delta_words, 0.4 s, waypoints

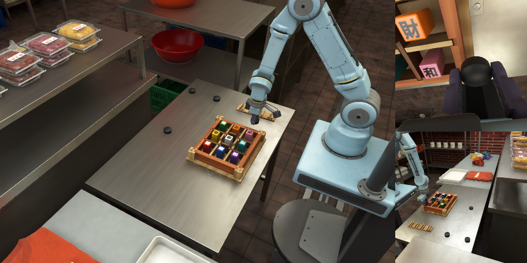R 256 838 1028, -1 100 0, 44 0 90, 35. Camera 938, 2 66 75, 100 -3 0

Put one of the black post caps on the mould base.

R right 35 down 4 near 32 cw 7 close 10
